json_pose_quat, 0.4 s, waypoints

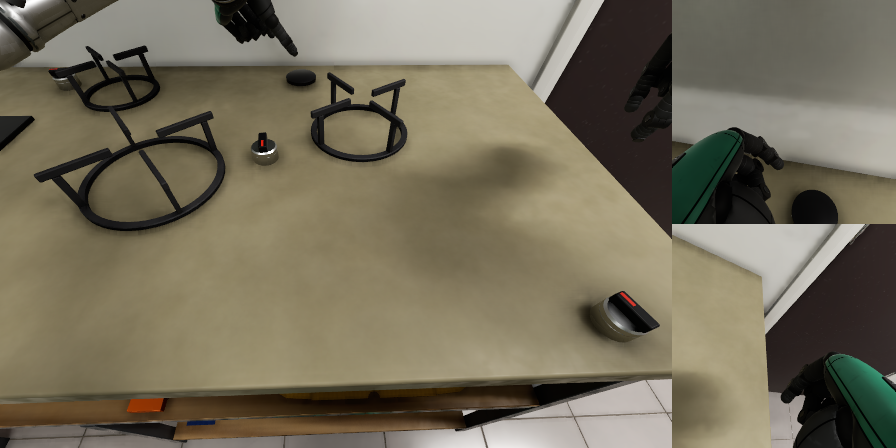R 551 -366 101, 1 1 -100, 89 -46 0, 33, tips 15 14 124, 15 79 125, 6 44 74, -10 40 66, -21 39 59. L 824 82 87, 29 -49 -82, -86 -50 0, 51, tips 16 -2 124, 15 -92 125, 6 -44 74, -10 -41 66, -21 -39 59. Base. Camera 240 -2 285, 64 -2 -77, -2 -100 1
{"right": {"position": [0.551, -0.366, 0.101], "rotation": [0.000, -0.854, -0.520, -0.004], "gripper": 0.033, "thumb": [0.015, 0.014, 0.124], "index": [0.015, 0.079, 0.125], "middle": [0.006, 0.044, 0.074], "ring": [-0.010, 0.040, 0.066], "little": [-0.021, 0.039, 0.059]}, "left": {"position": [0.824, 0.082, 0.087], "rotation": [0.148, 0.827, -0.477, 0.258], "gripper": 0.051, "thumb": [0.016, -0.002, 0.124], "index": [0.015, -0.092, 0.125], "middle": [0.006, -0.044, 0.074], "ring": [-0.010, -0.041, 0.066], "little": [-0.021, -0.039, 0.059]}, "base": [0.000, 0.000, 0.000]}

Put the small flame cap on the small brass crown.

{"right": {"position": [0.551, -0.367, 0.101], "index": [0.015, 0.080, 0.125]}, "left": {"position": [0.850, 0.057, 0.030], "rotation": [0.152, 0.827, -0.475, 0.260], "gripper": 0.047, "thumb": [0.016, -0.006, 0.124], "index": [0.015, -0.088, 0.125], "ring": [-0.010, -0.041, 0.065]}}
